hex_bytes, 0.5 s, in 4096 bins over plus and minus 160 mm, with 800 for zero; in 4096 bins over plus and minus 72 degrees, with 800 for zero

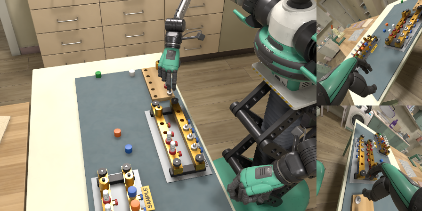R 53 834 1113, 0 100 -2, -21 -2 -98, 34, tips 15 22 125, 24 71 126, 6 72 125, -10 40 66, -21 39 60. L 231 775 550, 0 100 1, 98 0 -20, 42, tips 15 -18 124, 24 -75 126, 6 -75 125, -9 -40 66, -21 -39 60. Base. Camera 945, 0 65 76, 100 0 0

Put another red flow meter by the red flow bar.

67C4709207FF806713A44800800800800800800800800800800800800800800800800800800800800800919800800800800800800800800800800800800800800800800800800
